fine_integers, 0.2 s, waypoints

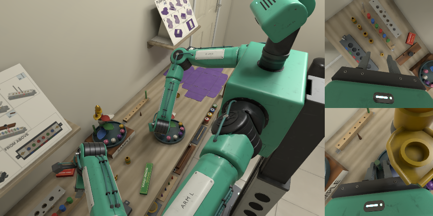R 516 -39 67, 46 -53 -71, -75 -66 0, 24. L 514 515 255, 33 28 -90, 65 -76 1, 51. Base. Camera 72 670 975, 37 -64 -67, -87 -49 0
51641,-3869,6717,24047,-10886,9945,2375,51363,51457,25462,-27459,-10199,-6200,5069,0,0,0

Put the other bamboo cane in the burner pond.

50949,-2737,8132,24050,-10872,9937,2375,51365,51495,25427,-27459,-10199,-6199,5069,-2,13,3
